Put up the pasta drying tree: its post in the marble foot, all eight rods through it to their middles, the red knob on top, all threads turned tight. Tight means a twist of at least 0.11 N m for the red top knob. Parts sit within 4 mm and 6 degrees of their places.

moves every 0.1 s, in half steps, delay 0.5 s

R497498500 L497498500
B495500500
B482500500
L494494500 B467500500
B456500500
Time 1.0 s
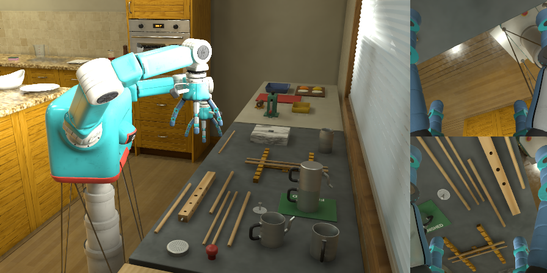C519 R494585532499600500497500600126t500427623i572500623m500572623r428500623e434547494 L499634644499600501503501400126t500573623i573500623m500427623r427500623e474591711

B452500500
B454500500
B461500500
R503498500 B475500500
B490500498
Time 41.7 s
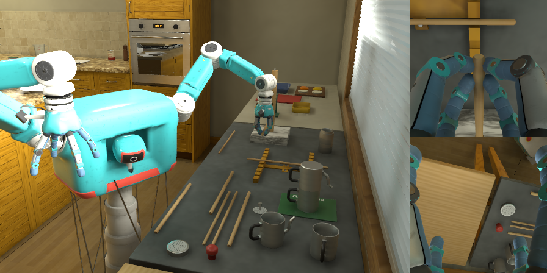C519 R421585456499600501574500567126t500427623i572500623m500572623r428500623e353547477 L563631642500600500412500452013t500513622i513500622m500487622r487500622e509555686

Lt500479486i469501477m501530477r529501478
L500496506t500484491i476501484m501524485r523501485
L500496514501502499500t500487493i480501488m501519489r519501489
L504496527t500490495i484501491m501516491r515501491
L508496537t500491496i486501493m501514493r513501493
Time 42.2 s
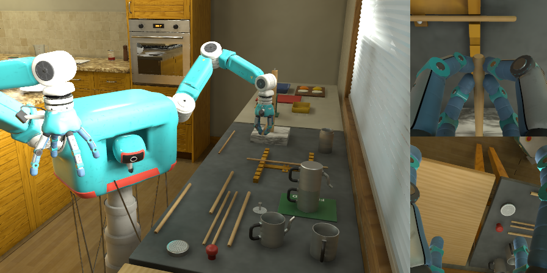C519 R421585456499600501574500567126t500427623i572500623m500572623r428500623e353547477 L564631643500600500412500452013t500513622i513500622m500487622r487500622e508555686

L513496551t500492496i488501494m501512494r511501494
L515498560t500493497i489501495m501510495r510501495
L517498564500502500500i490501495m501510495r509501495
L519498567t500494497i490501495m501509495r509501495
L519500567i491501496m501509496r508501496
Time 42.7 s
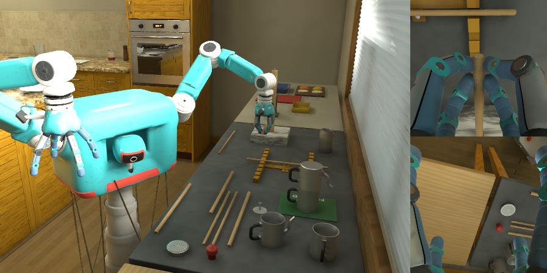C519 R421585456500600501574500567126t500427623i572500623m500572623r428500623e353547477 L564631647500600500412500453014t500514622i513500623m500487623r486500622e507554686

L521500566i491501496m501508496r508501496
L520498564t500494497i491501495m501508496r508501496
L518498563i491501496m501508497r508501497
L517500558t500495498i491501496m501508497r508501497e505514509
L514500550i492501496m501508496r507501496
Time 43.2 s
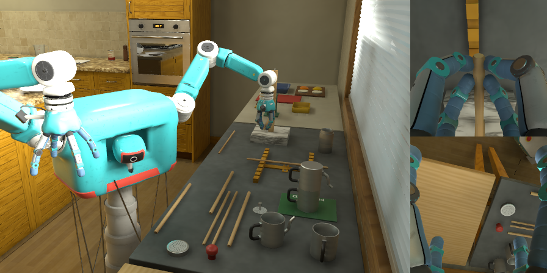C519 R421585456500600501574500567126t500427623i572500623m500572623r428500623e353547477 L568630663500600500411500454015t500515623i514500623m500486623r485500622e504554688

L510498537i492501496m501508496r508501496
L505498523i492501496m501508496r507501496
L503498511i492501496m501507496r507501496
Li492501496m501507496r507501496
Li492501497m501507497r507501497
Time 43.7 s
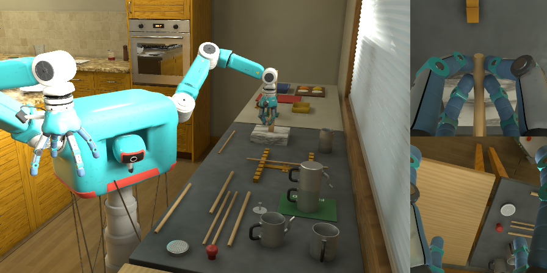C519 R421585456500600501574500567126t500427623i572500623m500572623r428500623e353547477 L574631680500600500411500454015t500515623i514500623m500486623r485500623e504557689

Li492501496m501507497r507501497
Lt500496498i493501497m501506498r506501498
Lt500498499i497500499m500502499r502500499
Lt500501500i501500500m500499500r499500500
Lt500502500i502500500m500498500r498500500
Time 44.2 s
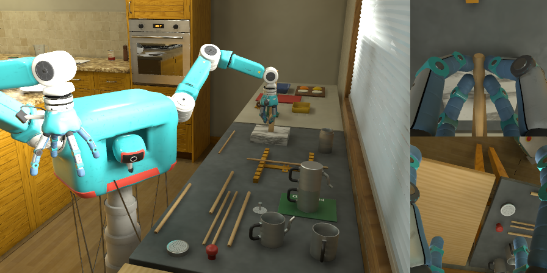C519 R421585456499600501574500567126t500427623i572500623m500572623r428500623e353547477 L575631686500600500411500454016t500515623i514500623m500486623r485500622e505558690

Lt500503500i503500500m500497500r497500500
Lt500503500i503500500m500497500r497500500
Lr497500500
Lt500502500i503500500m500497500r499500500
L500496500t500503500i504500500m500496500r498500501
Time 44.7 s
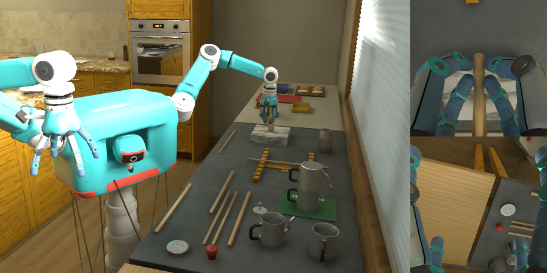C519 R421585456500600501574500567126t500427623i572500623m500572623r428500623e353547477 L575631686500600500411500454017t500516623i515500623m500485623r484500622e505558690

L500486500t500504500i505500500m500495500r496500501
L499474499500498500500
L499466490500492500500r497500500
L498464477499486499500t500502500i503500500m500497500r497500500
L497472456499472499500t500504500i504500500m500496500r496500500
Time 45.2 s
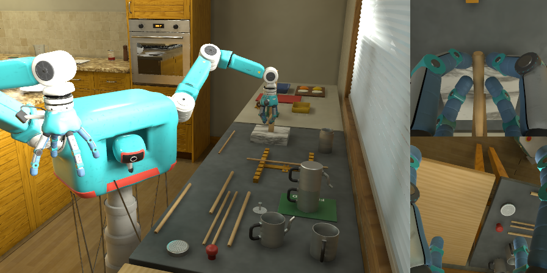C519 R421585456500600500574500567126t500427623i572500623m500572623r428500623e353547477 L575631686500600500411500454025t500519623i519500623m500482623r481500622e505558690

L497480436499458501500t500503500
L498494416499446501500
L498504402500438500500
L498508397500434500500
L497510395497432500500
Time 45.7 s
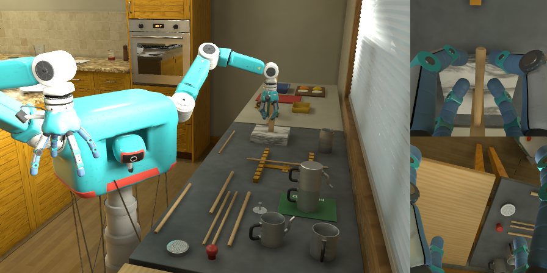C519 R421585456499600500574500567126t500427623i572500623m500572623r428500623e353547477 L575625683500600500414500449034t500524623i523500623m500477623r477500623e504556689

L497510395497432500500
L497508395497432500500
L497508395499430499500e550526483
L497510395499430499500
L498510397497432500500
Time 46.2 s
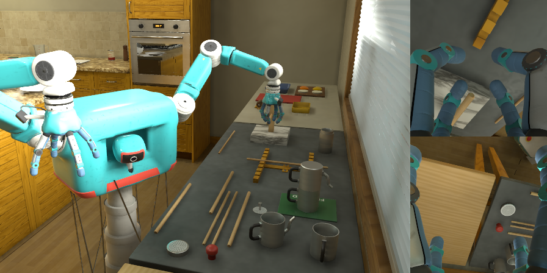C519 R421585456499600500574500567126t500427623i572500623m500572623r428500623e353547477 L575624660500600501451501413040t500526623i527500623m500473623r473500623e508553684

L496510397497432500500
L490510399497432500500
L483512403497430500500e582622464
L471514406497430500500e569602448
L460516408500432500500
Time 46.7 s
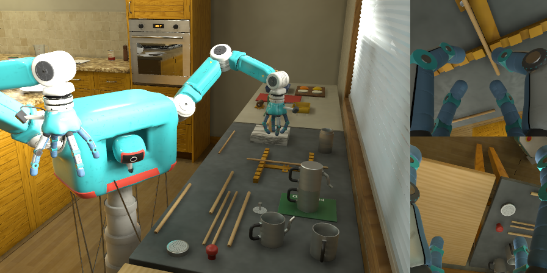C519 R421585456500600500574500567126t500427623i572500623m500572623r428500623e353547477 L574627630501600500513500401040t500526623i527500623m500473623r473500623e521558679

L449520414500432500500
L440522416497430500500
L438522421497430500500
L438524421499432501500e526532429
L439524418499432501500e522518419
